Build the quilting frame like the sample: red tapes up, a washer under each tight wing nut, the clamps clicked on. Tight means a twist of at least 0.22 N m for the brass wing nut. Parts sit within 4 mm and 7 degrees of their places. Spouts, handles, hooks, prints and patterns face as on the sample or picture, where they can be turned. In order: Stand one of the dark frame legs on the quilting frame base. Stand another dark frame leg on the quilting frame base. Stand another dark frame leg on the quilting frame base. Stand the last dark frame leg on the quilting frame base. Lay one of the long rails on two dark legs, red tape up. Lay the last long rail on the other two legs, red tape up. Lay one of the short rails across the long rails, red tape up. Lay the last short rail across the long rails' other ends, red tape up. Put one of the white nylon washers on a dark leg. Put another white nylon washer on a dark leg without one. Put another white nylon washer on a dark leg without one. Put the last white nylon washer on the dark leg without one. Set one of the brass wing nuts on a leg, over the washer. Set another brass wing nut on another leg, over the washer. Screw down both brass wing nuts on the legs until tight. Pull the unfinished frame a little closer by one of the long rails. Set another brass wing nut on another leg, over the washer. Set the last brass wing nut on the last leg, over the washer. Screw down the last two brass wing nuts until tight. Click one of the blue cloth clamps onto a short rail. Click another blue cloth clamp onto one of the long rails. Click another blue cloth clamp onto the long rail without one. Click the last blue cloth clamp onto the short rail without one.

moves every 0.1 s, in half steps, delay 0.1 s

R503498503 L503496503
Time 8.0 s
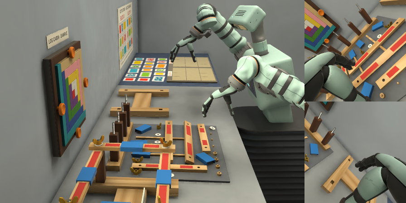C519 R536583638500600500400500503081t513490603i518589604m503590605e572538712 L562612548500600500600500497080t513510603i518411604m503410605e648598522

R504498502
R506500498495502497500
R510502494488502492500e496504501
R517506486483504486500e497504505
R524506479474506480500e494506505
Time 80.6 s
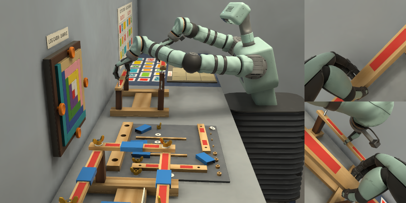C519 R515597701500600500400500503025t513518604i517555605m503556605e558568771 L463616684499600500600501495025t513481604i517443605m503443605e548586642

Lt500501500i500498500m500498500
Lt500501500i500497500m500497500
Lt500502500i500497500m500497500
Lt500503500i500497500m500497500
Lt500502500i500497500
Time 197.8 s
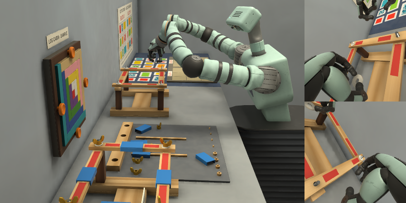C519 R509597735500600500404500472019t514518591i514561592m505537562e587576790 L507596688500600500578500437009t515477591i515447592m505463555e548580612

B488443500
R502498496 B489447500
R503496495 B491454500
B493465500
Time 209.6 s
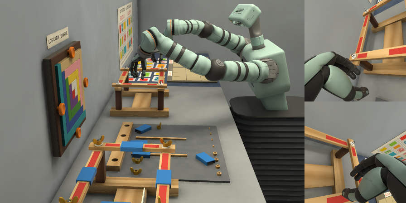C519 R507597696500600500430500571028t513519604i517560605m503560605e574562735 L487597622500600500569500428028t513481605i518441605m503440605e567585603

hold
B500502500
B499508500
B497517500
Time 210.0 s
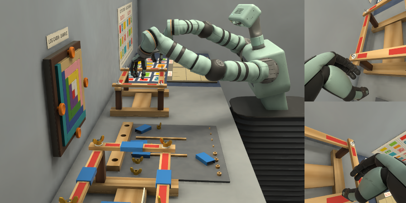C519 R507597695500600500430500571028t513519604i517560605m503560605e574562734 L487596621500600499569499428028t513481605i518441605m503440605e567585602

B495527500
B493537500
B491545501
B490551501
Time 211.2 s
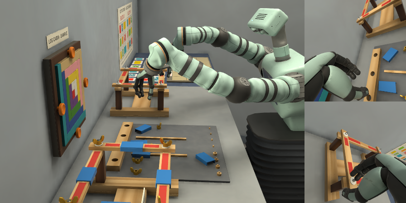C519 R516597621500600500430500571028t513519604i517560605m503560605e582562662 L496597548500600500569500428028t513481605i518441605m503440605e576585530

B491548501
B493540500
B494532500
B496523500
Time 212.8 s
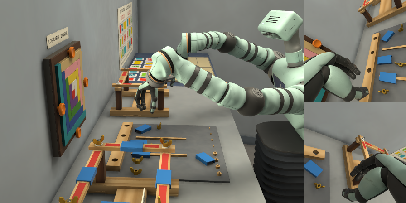C519 R516602600500600500430500571028t513519604i517560605m503560605e583565640 L497602526500600500569500428028t513481605i518441605m503440605e577587509

R469580511500502500500 L468580509
R474586512 L474586510500502500500
R484586512 L484586509
R492582509498502501500 L492580507
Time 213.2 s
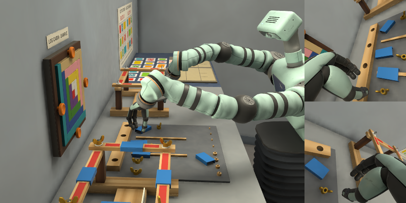C519 R510622602501600500430500572028t513519604i517560605m503560605e579577640 L490622528501600500569499427028t513481605i518441605m503440605e574596513

R498574504 L498572504500500503500
R503558503 L501558502
R504544502 L503542503
R505522503 L505520503
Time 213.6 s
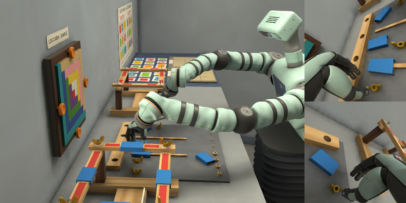C519 R509636602500600500431500572028t513519604i517560605m503560605e578584640 L488636528500600500569500427028t513481605i518441605m503440605e575603513

R504504505 L505504503
hold
hold
hold
hold
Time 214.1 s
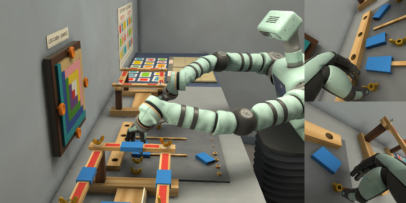C519 R509637602500600500431500572028t513519604i517560605m503560605e578585640 L488637528500600500569500427028t513481605i518441605m503440605e575604513

R504496505
R505496506
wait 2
R505496503
hold
R504510502 L507508502
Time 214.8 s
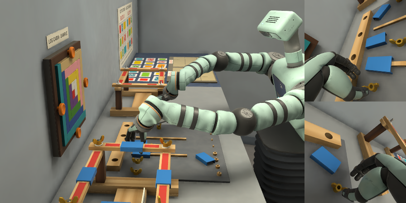C519 R509637603500600500431500572028t513519604i517560605m503560605e577584641 L488637528500600500569500427028t513481605i518441605m503440605e575604513

R504534499501498502500 L508534501
R504546499 L507546499500498500500
R503544500 L504542499
R504528502 L504526502
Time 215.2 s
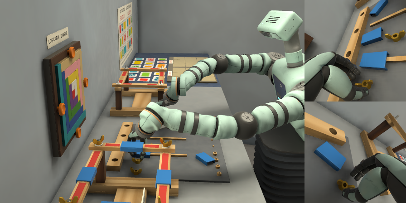C519 R509645602500600500430500572028t513519604i517560605m503560605e577590640 L489645528500600500569500428028t513481605i518441605m503440605e576609512

R505510503 L505508503
hold
L505496503
hold
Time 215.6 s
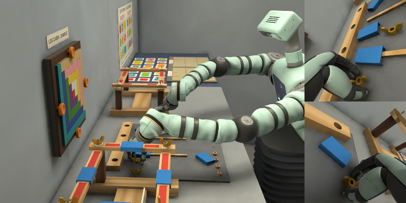C519 R509648602500600500430500572028t513519604i517560605m503560605e577591640 L489647528500600500569500428028t513481605i518441605m503440605e576610512

Rt500505500i500495500m500495500 Lt500495500i500505500m500505500
hold
Ri500495500 Lt500495500i500506500m500505500
Rt500505500i500495500m500495500 Lt500495500i500506500m500505500
Rt500504500i500495500m500495500 Lt500495500i500506500m500505500
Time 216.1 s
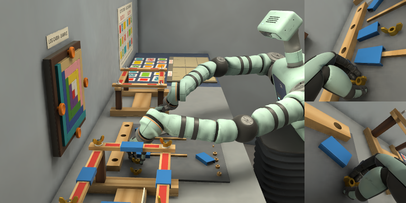C519 R509648602500600500430500572019t513523605i517555605m503555605e577591640 L489647528500600500569500428019t513477605i517446606m503445605e576610512

Rt500504500i500495500m500495500 Lt500495500i500506500m500505500
Rt500505500i500494500m500495500 Lt500495500m500505500
Rt500501500i500499500m500499500 Lt500496499i500503499m500500499
Rt500505498i500497498m500500499 Lt501491497i500505498m500501499
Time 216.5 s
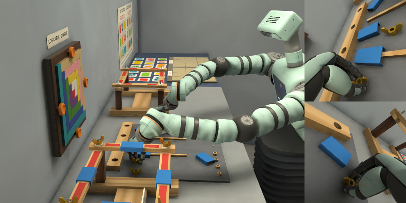C519 R509648602500600500430500572012t513526605i518551606m503550605e577591640 L489647528500600500569500428012t513475605i518450606m503450606e576610512

Rt501509497i500495498m500499499 Lm500500499
Rt501512496i500493497 Lt501494499m500502500
Rt501510497m500497499 Lt500494499i500505499
R504486505498496501500i499493498 L504492502t500493498i499506498m500503499
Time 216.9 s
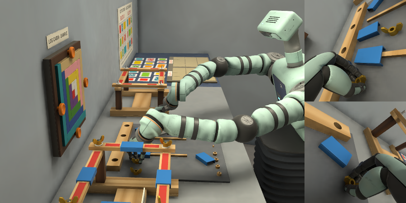C519 R509648602500600500430500572009t513528604i518550605m503550605e577591640 L489647528500600500569500428010t513473605i518451605m503450605e576610512

R504468505498492501500t501507498i499494498e498478510 L504482502t501492498
R504454502500484500500t501506499i499495499 L505472503i499506498
R505452503500474500500m500498499 L505466503500496500500
R505454506500466500500 L505458503500494500500
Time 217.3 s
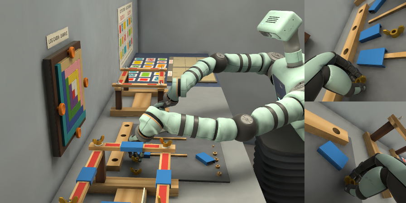C519 R509641602499600500424499565009t513528604i517550605m503550605e576583645 L489644528500600500570500428009t513473605i518451605m503450605e576608512

R505454509500464500500 L507452505500492500500
R506456510500464500500 L508448506500490500500
R508458512499464498500 L509446511500488500500e502474493
R507458515499466498500 L513446515500488500500
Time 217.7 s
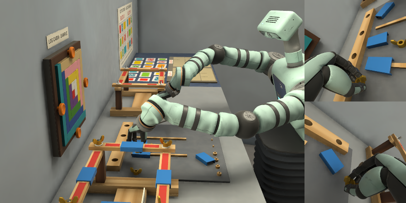C519 R509632604499600500409499541009t513528605i517550605m503549605e575577657 L490634529500600500574500433009t513472605i518451606m503450605e577603509

R509458519500466500500 L516448518500490500500
R510460521500464500500 L518452521500490500500t501491497i500507498
R510462523499464498500 L521454527500488500500t501489496m500503499
R511466528499466498500 L523458530500488500500t501488496i499508497
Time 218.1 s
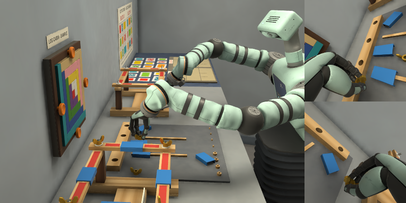C519 R511623608499600500401499514009t513528605i517550605m503549605e576574669 L493623533500600500580500440009t513472605i518451606m503450605e580599505

R511468531500466500500 L526460533500488500500
R512468532500464500500 L529464536502490499500t501490497m501504499
R515472532500464500500t500507498i500495498 L530470538502490499500
R513474534500464500500 L528474539500488500500
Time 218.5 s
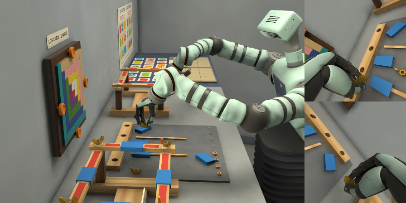C519 R513617614499600500401499487009t513528605i517550605m503549605e578574682 L498616540500600500585500447008t513472604i517451606m503450605e582596502

R513476536499464498500t500508497e512506548 L530474540500488500500
R514478538499466498500 L531474542500490500500
R516478537500466500500i500494498 L531474542500490500500
R514480538500464500500 L531476539502490499500
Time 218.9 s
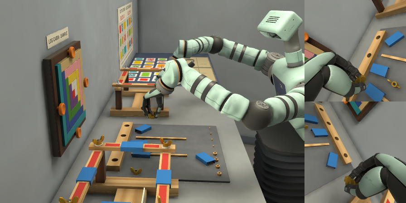C519 R516612622499600500408499461009t512528604i518550605m503550605e581575693 L504611549500600500590500455008t513472604i517451606m504450606e583593501

R513480536500464500500 L531476539502488499500
R514480538500464500500 L530476540500488500500
R516480537500464500500 L530476540500490500500
R516480537500464500500t501509498i499494498m501497499 L531476542500490500500
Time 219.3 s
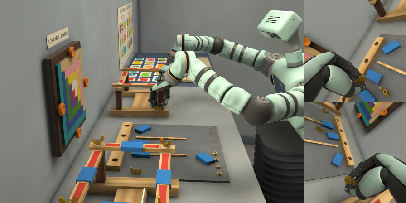C519 R518608630499600499423499437009t512528604i518549605m503550605e584578701 L510606558500600500593500464008t513472604i517451606m504450606e582589502

R513480536502464499500 L533476541500488500500
R513478536502464499500 L531476539500488500500
R515480535500466500500i499493498 L529478536502490499500
R515480535500466500500 L526478536500492497500
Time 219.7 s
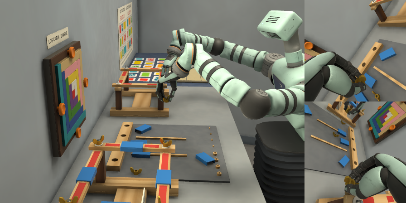C519 R521604638500600499443499418009t512528604i518549605m504550605e586580705 L517602566500600500596500472008t513472604i517451606m504450606e581584504

R514480538500464500500 L526480533499492498500
R514478538500464500500 L522482528500492500500
R515478535502464499500 L521484524500492500500
R513480534502466499500 L518486521500494500500
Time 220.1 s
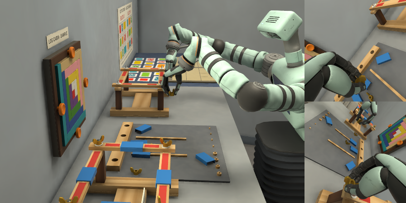C519 R524600646500600499468499405009t512528604i518549605m504550605e587581706 L522598573501600500598499479008t513472604i517451606m504450606e580580508

R515480532500466500500t502510497 L514488517500496500500
R511484525500474500500 L509490511
R506492510 L505494503
hold
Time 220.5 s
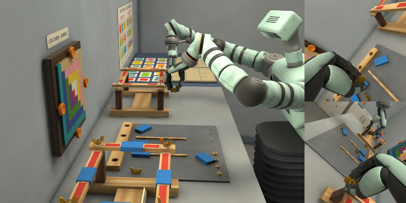C519 R526597652500600499489499401009t513528604i518549605m504550605e586581706 L524597577501600500598499481008t513472604i517451606m504450606e579578510

hold
R503496500501500502500
R503496500 L503496500
L503496500500498500500
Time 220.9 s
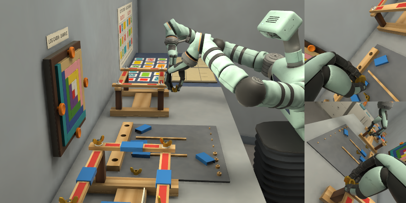C519 R526597652500600499489499401009t513528604i518549605m504550605e586581706 L524597576501600500598499481008t513472604i517451606m504450606e579578509

hold
R502498496
hold
hold
